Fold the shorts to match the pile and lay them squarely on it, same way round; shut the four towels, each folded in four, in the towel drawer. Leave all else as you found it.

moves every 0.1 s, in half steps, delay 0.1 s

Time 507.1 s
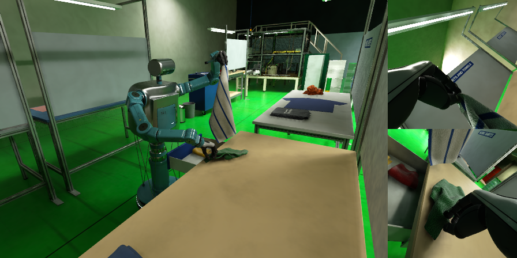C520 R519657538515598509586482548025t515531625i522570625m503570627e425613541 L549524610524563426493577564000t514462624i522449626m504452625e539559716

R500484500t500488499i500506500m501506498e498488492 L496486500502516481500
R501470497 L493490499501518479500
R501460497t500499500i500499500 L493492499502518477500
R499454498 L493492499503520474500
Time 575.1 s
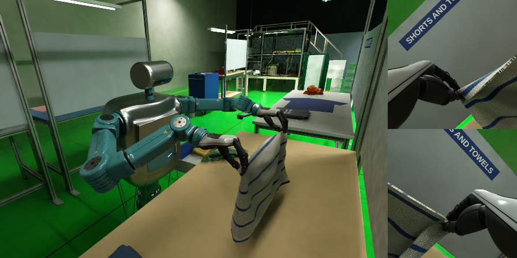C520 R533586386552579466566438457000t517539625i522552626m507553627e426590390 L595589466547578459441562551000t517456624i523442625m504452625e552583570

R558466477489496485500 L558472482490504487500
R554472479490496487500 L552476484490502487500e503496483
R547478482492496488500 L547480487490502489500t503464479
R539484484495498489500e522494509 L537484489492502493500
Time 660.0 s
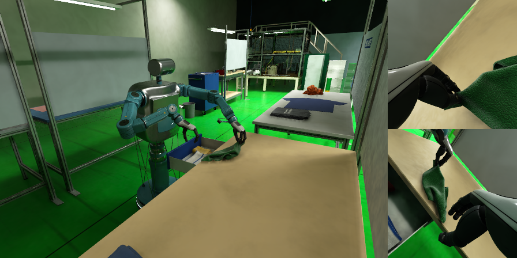C520 R490634554506600499594494467043t515518624i521576625m504576625e401604528 L570645568509599490437513576001t514463625i521447626m503447626e536587663

R493492499497492493500 L473426504486502489500
R493492499498492492500 L470426503486504489500
R493492499498492492500 L470426503486504489500
R493492499499492494500 L469428506486502489500e509474529
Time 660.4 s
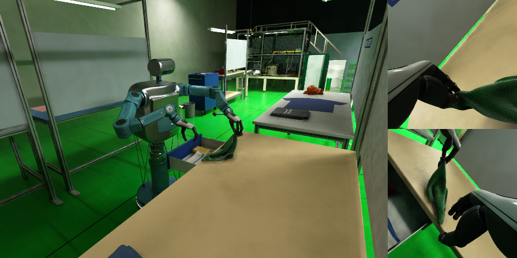C520 R489633554511599498595488472043t515518624i521576625m504576625e396603528 L565629569516596479440526576001t514463625i521447626m503447627e540581670

R493492499499492494500 L469428508486502489500t506458478e508472527
R493492499498492492500 L468428511486504489500e508476530
R493492499498492492500 L469428515486504489500e507482528
R493490499498494492500 L473426517484502490500e506480531
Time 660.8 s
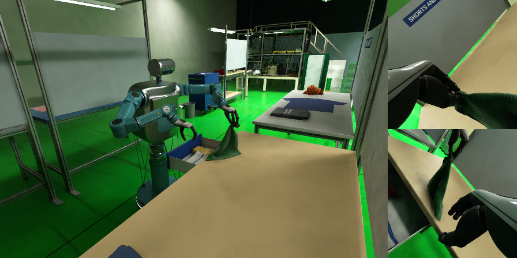C520 R488631553517599498596483478043t515518624i521576625m504576625e392602528 L558613570524592469445539573001t514462625i521446626m502446627e542576676

R493492499499494494500 L475430521484504490500e506478535
R493492499499492494500 L476430525484504490500
R493494499498492492500 L475432527486504489500
R492492497498492492500 L472430529486504489500
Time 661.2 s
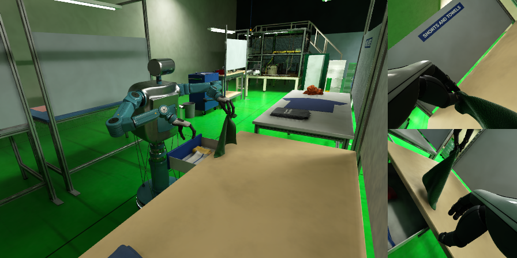C520 R487629553522598498596478483043t515518624i521576625m504576625e387600528 L553598574530586458450552569001t514462625i521446627m502446627e543571683

R492492497497492493500 L471432532484504490500
R493492499497492493500 L474434533484502490500
R496492500498492492500 L474438533487502491500e500482533
R495492498499494494500 L475444532488504493500e498478532
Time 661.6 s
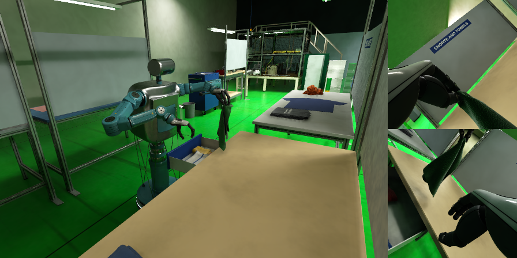C520 R485627553528596497595472489043t515518624i521576625m504576625e382598528 L547583580535578448456563564001t514462625i521446627m502446627e543569691

R495494498499494494500 L476450529488504493500
R495496498 L482456527489502492500
R496496500500496496500 L483462526492502493500
R496496500500496496500 L486470522493502495500m503518490
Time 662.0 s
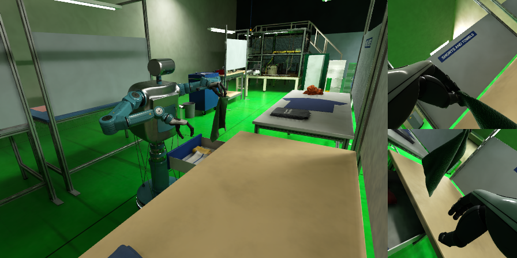C520 R484626552532595498595468493043t515518624i521576625m504576625e378597528 L543572586539571441461571559001t514461625i521446627m502446627e543565697

R497498499499496498500 L488476517494502496500i497530484
L493486508
L499496503
R500500500
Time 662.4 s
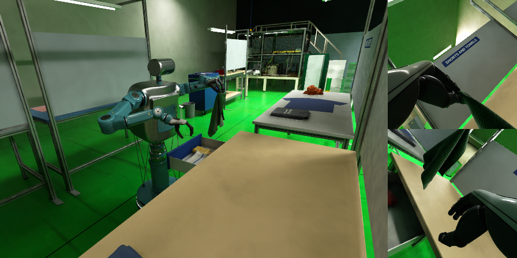C520 R484625552534594499594466496043t515518624i521576625m504576625e377596528 L540566590540567437464574557001t514461625i521446627m503445628e543565700

hold
hold
hold
hold
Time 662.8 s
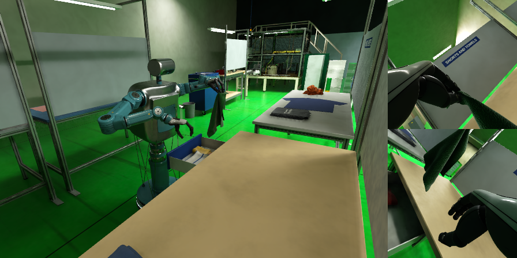C520 R484625552534594499594466496043t515518624i521576625m504576625e377596528 L540566590540567438464574557001t515461625i521446627m503445628e543565700

hold
hold
hold
hold
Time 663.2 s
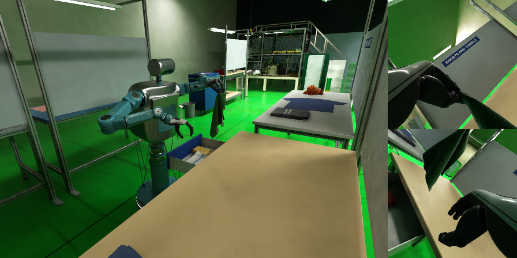C520 R484625552534594499594466496043t515518624i521576625m504576625e377596528 L540566590540567438464574557001t515461625i521446627m503445628e543565700

hold
hold
hold
hold
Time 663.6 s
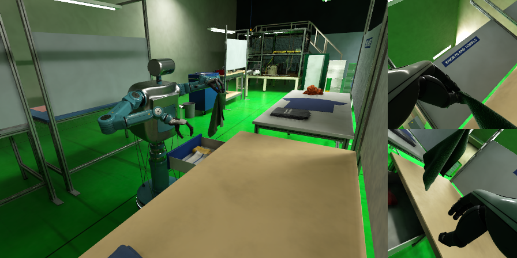C520 R484625552534594499594466496043t515518624i521576625m504576625e377596528 L540566590540567438464574557001t515461625i521446627m503445628e543565700

hold
hold
hold
hold
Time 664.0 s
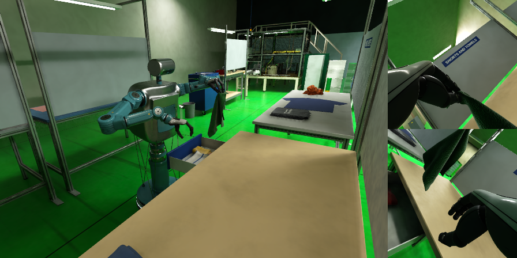C520 R484625552534594499594466496043t515518624i521576625m504576625e377596528 L540566590540567438464574557001t515461625i521446627m503445628e543565700

hold
hold
hold
hold
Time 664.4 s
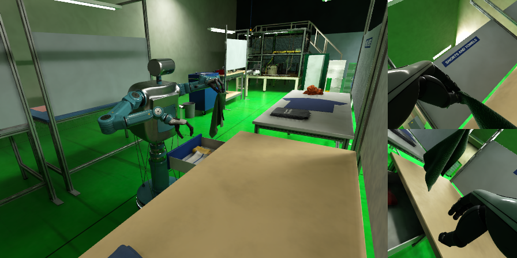C520 R484625552534594499594466496043t515518624i521576625m504576625e377596528 L540566590540567438464574557001t515461625i521446627m503445628e543565700

hold
hold
hold
hold
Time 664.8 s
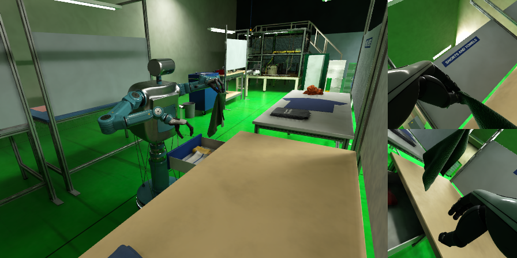C520 R484625552534594499594466496043t515518624i521576625m504576625e377596528 L540566590540567438464574557001t515461625i521446627m503445628e543565700

hold
hold
hold
hold
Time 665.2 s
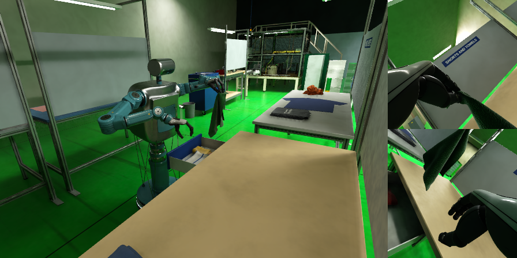C520 R484625552534594499594466496043t515518624i521576625m504576625e377596528 L540566590540567438464574557001t515461625i521446627m503445628e543565700

B500498500
B502490500
B503479500
B505467500
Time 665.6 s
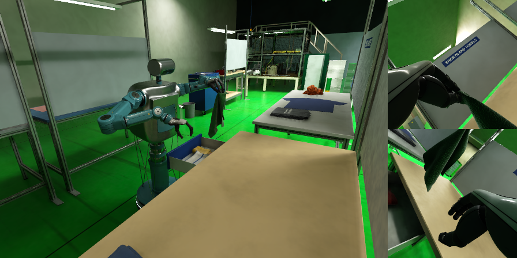C520 R483625551534594498594466496043t515518624i521576625m504576625e376596527 L540566589540567437464574557001t515461625i521446627m503445628e542565699

B507457500
B508448500
B509442500
B510438500
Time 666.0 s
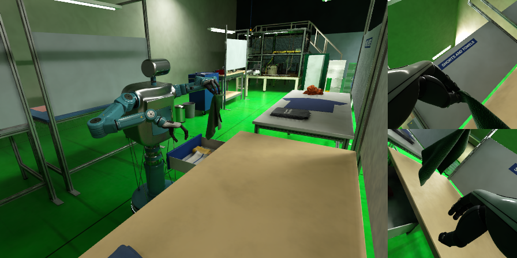C520 R475625536534594498594466496043t515518624i521576625m504576625e368596511 L531566573540567437464574557001t515461625i521446627m503445628e533565683

B510436500
B510437500
B509440500
B509444500
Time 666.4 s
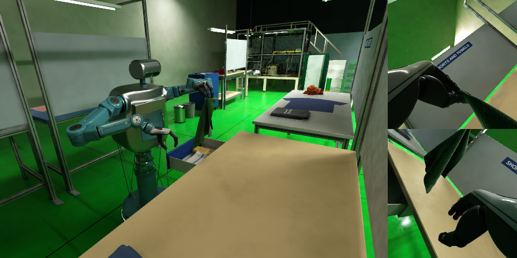C520 R461625511534594499594466496043t515518624i521576625m504576625e354596487 L518566548540567438464574557001t515461625i521446627m503445628e520565659

B508451500
B506460500
B504470500
B503481500
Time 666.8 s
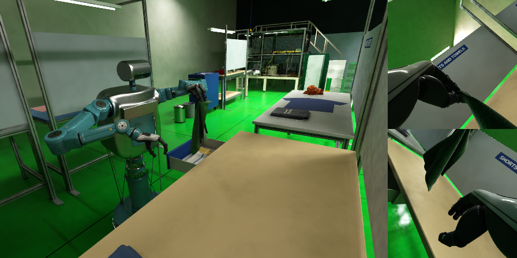C520 R451625491534594499594466496043t515518624i521576625m504576625e344596467 L507567528540567438464574557001t515461625i521446627m503445628e509565639

B502492500
B506493500
B515485500
B526472500
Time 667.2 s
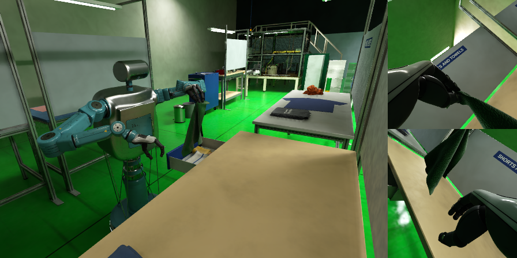C520 R448625486534594498594466496043t515518624i521576625m504576625e341596461 L505566524540567437464574557001t515461625i521446627m503445628e507565633

L499502489500500500500 B533463499
B537458499
L500500500 B537459499
B532464499
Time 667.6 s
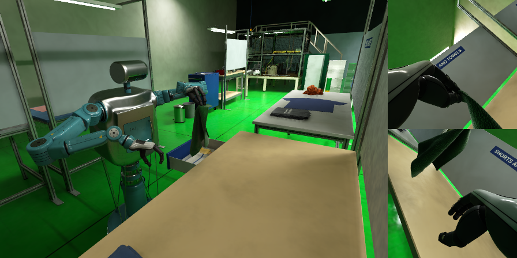C520 R450625466534594499594466496043t515518624i521576625m504576625e343596442 L506566503540567437464574557001t515461625i521446627m503445628e509565614

B525473500
R499498503499500498500 B515484500
B507495500
B509501500
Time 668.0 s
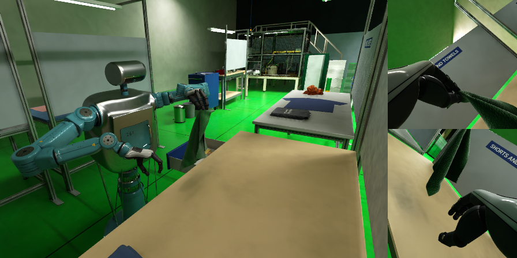C520 R451626448534594499594466496043t515518624i521576625m504576625e344596425 L508567486540567437464574557001t515461625i521446627m503445628e511565597

B522501499
B537500499
B549499499
B556498499
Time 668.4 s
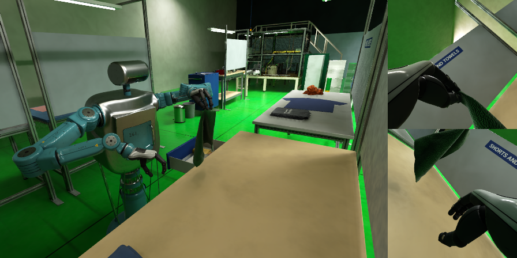C520 R458625444535594498594465496043t515518624i521576625m504576625e351596420 L514566481540567437464574557001t515461625i521446627m503445628e518565591

B561498499
R500500500 B561499498
B558499498
B552499499
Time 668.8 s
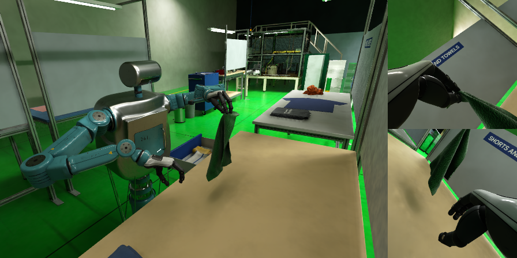C520 R478625427534594498594466495043t515518624i521576625m504576625e370596404 L535567464539567437465574557001t515461625i521446627m503445628e538565575

B542499499
B530499499
B517499500
hold
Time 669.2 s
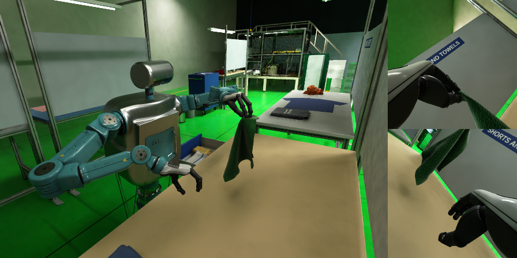C520 R493626415534594498594466495043t515518624i521576625m504576625e384596392 L550567451539567437465574557001t515461625i521446627m503445628e553565562

hold
hold
L500500500
hold
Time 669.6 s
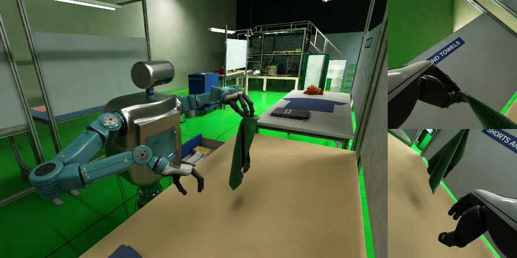C520 R493625414534594498594466495043t515518624i521576625m504576625e385596391 L550566451539567437465574557001t515461625i521446627m503445628e554565561

hold
hold
L500500500
hold
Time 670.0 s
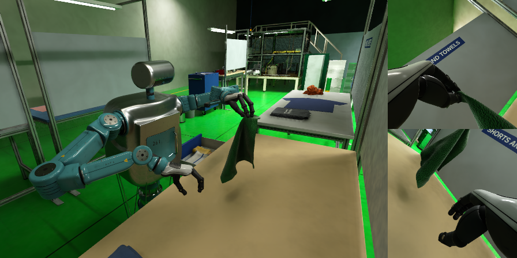C520 R493625414534594498594466495043t515518624i521576625m504576625e385596391 L550566451539567437465574557001t515461625i521446627m503445628e554565561

hold
hold
hold
hold
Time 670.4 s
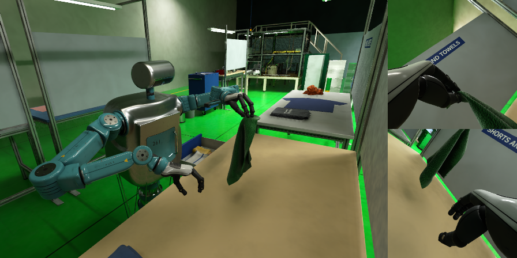C520 R493625414534594498594466495043t515518624i521576625m504576625e386596391 L550566451539567437465574557001t515461625i521446627m503445628e554565561

hold
hold
hold
hold
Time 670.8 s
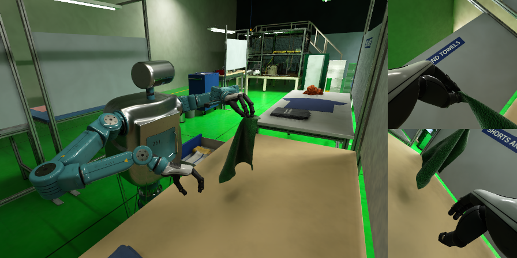C520 R493625414534594498594466495043t515518624i521576625m504576625e386596391 L550566451539567437465574557001t515461625i521446627m503445628e554565561

hold
hold
hold
hold
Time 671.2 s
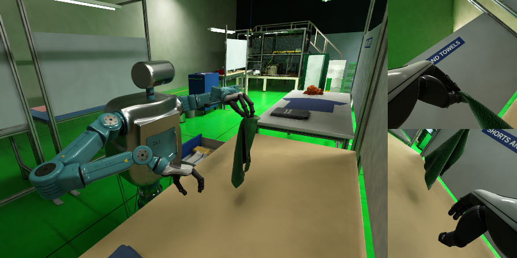C520 R493625414534594498594466495043t515518624i521576625m504576625e386596391 L550566451539567437465574557001t515461625i521446627m503445628e554565561

hold
hold
hold
hold
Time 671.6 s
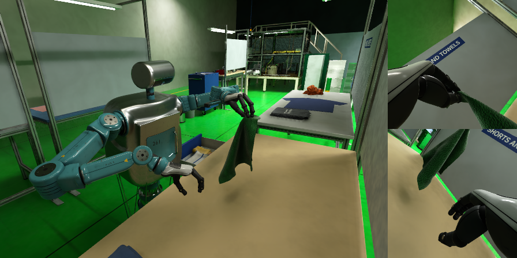C520 R493625414534594498594466495043t515518624i521576625m504576625e386596391 L550566451539567437465574557001t515461625i521446627m503445628e554565561

hold
hold
hold
hold
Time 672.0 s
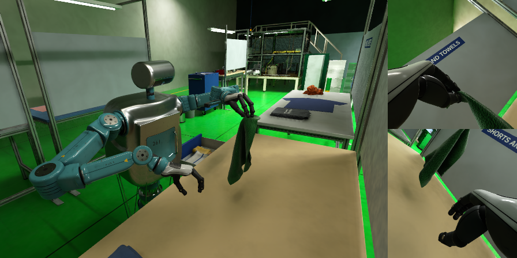C520 R493625414534594498594466495043t515518624i521576625m504576625e386596391 L550566451539567437465574557001t515461625i521446627m503445628e554565561

hold
hold
hold
hold
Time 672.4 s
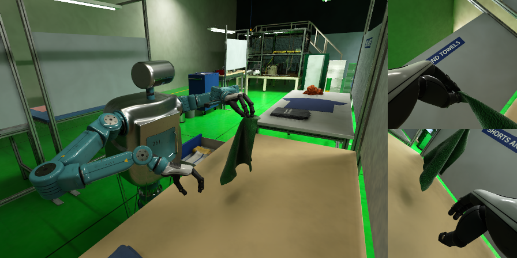C520 R493625414534594498594466495043t515518624i521576625m504576625e386596391 L550566451539567437465574557001t515461625i521446627m503445628e554565561

hold
hold
hold
hold
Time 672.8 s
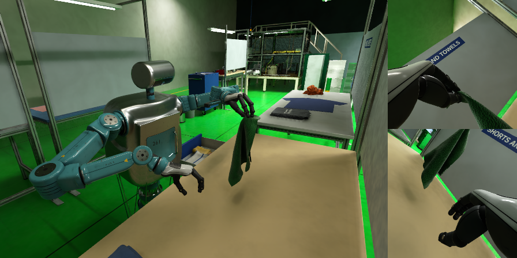C520 R493625414534594498594466495043t515518624i521576625m504576625e386596391 L550566451539567437465574557001t515461625i521446627m503445628e554565561

hold
hold
hold
hold
